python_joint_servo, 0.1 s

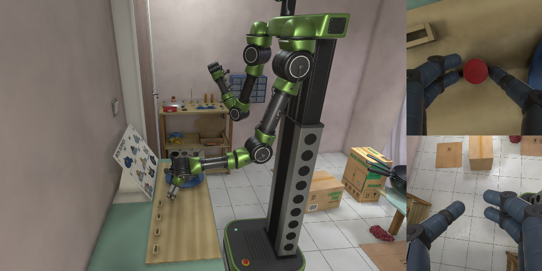R joints 52 9 135 -51 -105 159, 152 -577 382, -65 -13 -75, -19 98 0, 22, tips 0 -20 145, 12 19 146, -12 19 147. L joints 4 10 77 45 -89 55, 573 156 31, 34 -13 -93, -36 -93 0, 33, tips 0 26 146, 12 -23 147, -12 -25 147. Torso joints 717. Base. Camera 524 1149 784, -9 -91 -40, -99 10 0
right.servo_j([0.904, 0.156, 2.359, -0.884, -1.837, 2.781])
right.gripper.move(0.022)
right.move_thumb(0.000, -0.020, 0.145)
right.move_index(0.012, 0.019, 0.146)
right.move_middle(-0.012, 0.019, 0.147)
left.servo_j([0.071, 0.173, 1.341, 0.779, -1.546, 0.961])
left.gripper.move(0.033)
left.move_thumb(0.000, 0.026, 0.146)
left.move_index(0.012, -0.023, 0.147)
left.move_middle(-0.012, -0.025, 0.147)
torso.move(0.717)
base.move(0.000, 0.000, 0.000)

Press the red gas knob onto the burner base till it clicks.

right.servo_j([0.904, 0.157, 2.358, -0.884, -1.837, 2.781])
right.move_index(0.012, 0.019, 0.147)
left.servo_j([0.070, 0.175, 1.334, 0.780, -1.543, 0.959])
left.gripper.move(0.023)
left.move_thumb(0.000, 0.021, 0.146)
left.move_index(0.012, -0.017, 0.147)
left.move_middle(-0.012, -0.020, 0.147)
